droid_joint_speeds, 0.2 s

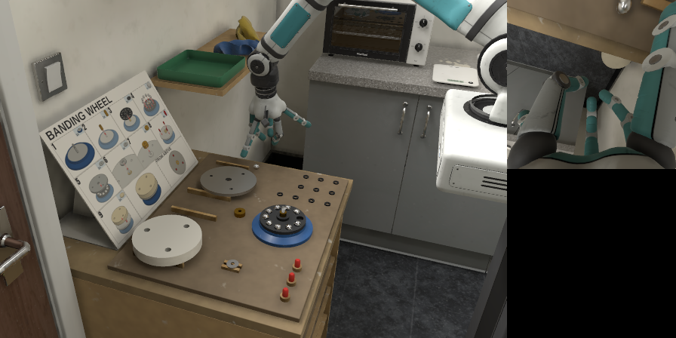R joints 19 56 86 -18 39 33, 610 -243 914, -5 -19 -98, 78 -62 7, 27, tips 0 -22 147, 113 -37 129, 13 17 146, -12 18 147, -113 -37 129. Torso joints 823. Base. Camera 231 990 1562, 28 -81 -51, -94 -34 2

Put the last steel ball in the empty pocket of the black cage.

[-0.07, -0.07, 0.07, 0.24, 0.03, 0.54, 0.83, 0.000, 0.000, 0.000, 0.000, 0.000, 0.000, 0.000, 0.000, 0.000, 0.000, 0.000, 0.000, 0.000, 0.000, 0.000, 0.000, 0.000, 0.000, 0.00]
